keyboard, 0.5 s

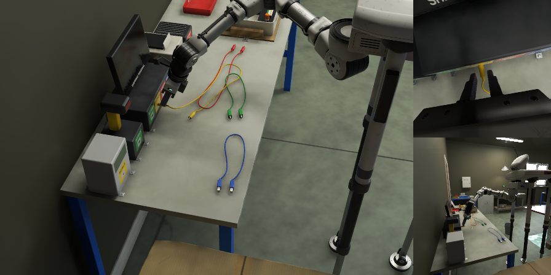R -176 1244 1505, -39 92 9, 25 1 97, 24. Base. Camera 1314, -2 69 72, 100 2 0

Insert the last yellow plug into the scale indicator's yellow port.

> d35 r7 s4 q26 j1
